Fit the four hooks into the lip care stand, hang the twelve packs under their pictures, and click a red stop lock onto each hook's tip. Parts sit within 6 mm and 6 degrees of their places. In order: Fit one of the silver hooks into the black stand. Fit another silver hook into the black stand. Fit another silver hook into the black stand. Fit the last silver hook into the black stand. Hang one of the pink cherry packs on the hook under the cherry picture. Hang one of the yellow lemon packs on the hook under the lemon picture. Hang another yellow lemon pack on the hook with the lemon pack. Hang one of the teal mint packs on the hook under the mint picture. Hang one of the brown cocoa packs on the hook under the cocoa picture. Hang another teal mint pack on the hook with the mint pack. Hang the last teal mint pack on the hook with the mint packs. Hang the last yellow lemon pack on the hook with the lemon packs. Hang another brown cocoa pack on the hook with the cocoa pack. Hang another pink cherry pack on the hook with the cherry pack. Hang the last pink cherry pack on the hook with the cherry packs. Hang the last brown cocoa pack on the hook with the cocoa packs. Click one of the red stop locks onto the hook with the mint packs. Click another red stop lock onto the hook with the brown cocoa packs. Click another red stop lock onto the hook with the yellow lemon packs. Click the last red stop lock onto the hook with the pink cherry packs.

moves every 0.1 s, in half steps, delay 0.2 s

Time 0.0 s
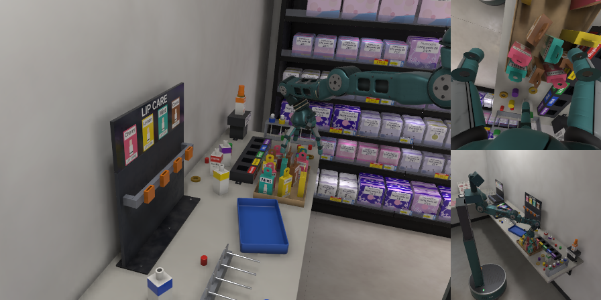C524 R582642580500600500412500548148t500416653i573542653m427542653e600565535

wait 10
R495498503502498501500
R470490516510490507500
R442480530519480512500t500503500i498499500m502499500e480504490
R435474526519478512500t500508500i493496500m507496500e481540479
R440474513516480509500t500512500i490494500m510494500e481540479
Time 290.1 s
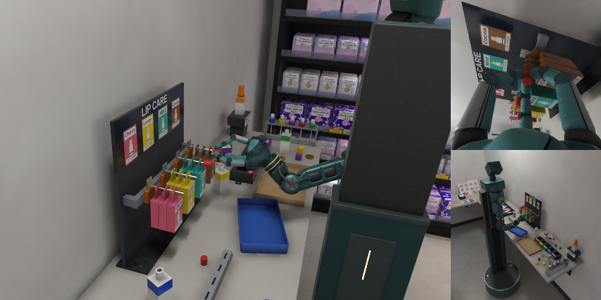C524 R502618506401498516494597475014t500488651i515509651m487508652e617608501

R505500497t500504499i492496497m508499497
R504498499i492496496m508499497
Ri492496496m508499497
Rt500505497i491496496m509498496
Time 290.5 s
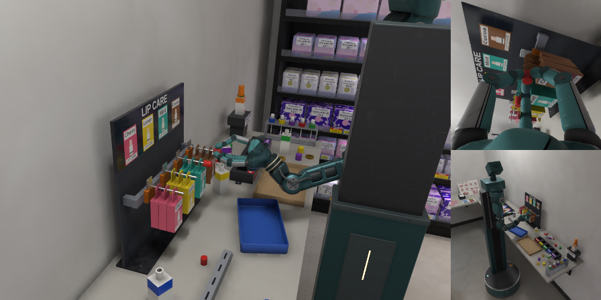C524 R502618506401499516494597475015t500487652i515509652m486508652e618608501

Rt500506496i490495495m510498495
Rt500507497i489495495m511497495
Rt500507497i489495495m511497495
Ri489495495m511497495
R500500500i489495495m511497495
R497500501t500503499i495498498m505499498
Rt500499500i501500500m499500500
hold
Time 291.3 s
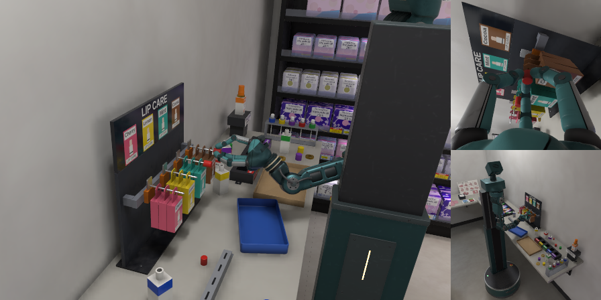C524 R502618506401498516494597475014t500488652i515509652m487508652e618608501

R500500500t500498500i501501500m499501500
Rt500498500i502501500m498501500
Rt500497500i503502500m497502500
Rt500492500i506503500m495503500
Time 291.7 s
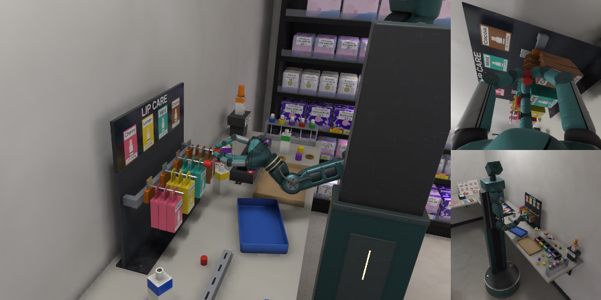C524 R502618506401498516494597475018t500485652i517510652m485509652e617608501

Ri504502500m496502500
Ri501501500
Ri498499500
hold
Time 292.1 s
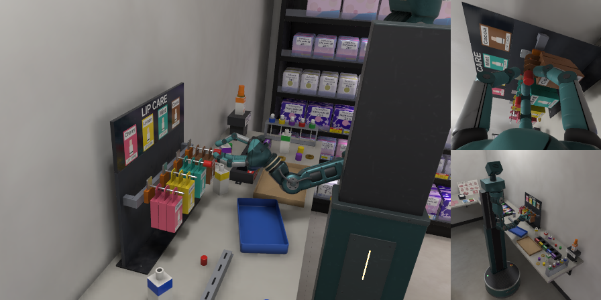C524 R502618506401498516494597475029t500479652i522512652m481511652e617608501

hold
R509500497
R521500494
R539502489
R550500486t500502500i498499500m503499500
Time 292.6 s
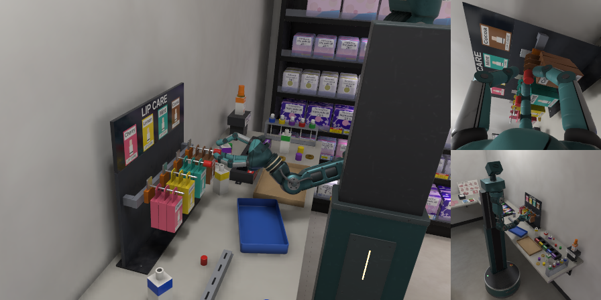C524 R504618505401499516494597475030t500477652i520511652m480512653e619608501

R548496494499504497500t500502499i498499499m503498499
R537492503495510494500t500505498i494496497m507496497
R523488513492516491500t500500501i499500500m501499500
R514482521490520491500t500502500i497498500m503498499
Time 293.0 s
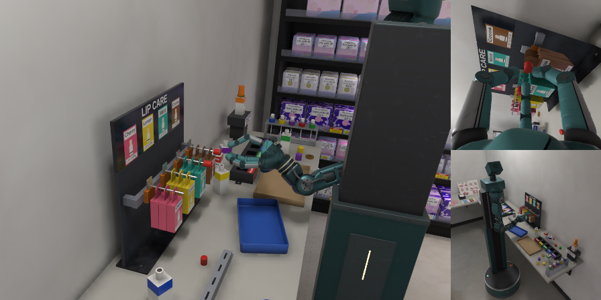C524 R514617504402501520496596474023t500480651i517510651m483510651e628608503

R503478530489522488500t500499501i502501502m498501501
R497476537488524486500m498501501
R491470543486526485500
R485466548484528483500
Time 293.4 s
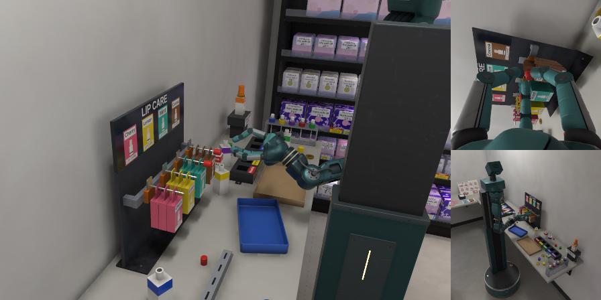C524 R515613511407511534499594466023t500480652i517510652m484509652e630608504

R479464554483530482500
R474462557483530482500
R473460561483528480500
R472458564484528478500
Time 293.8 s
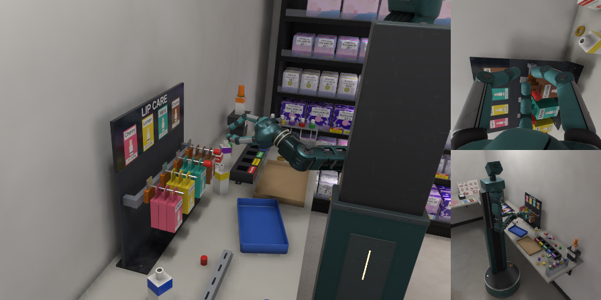C524 R511606522418528550502589454024t500480652i518510652m483510652e623608502

R468456570484528478500
R467454572482528478500
R467452573480526477500
R467452573480524477500
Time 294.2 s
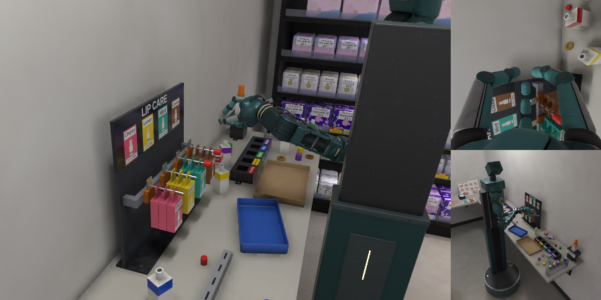C524 R506599535433544559505583444024t500480652i518510652m483510652e611607500

R466452575480522477500
R468452576478520476500
R472450575479520474500
R473450573479518474500
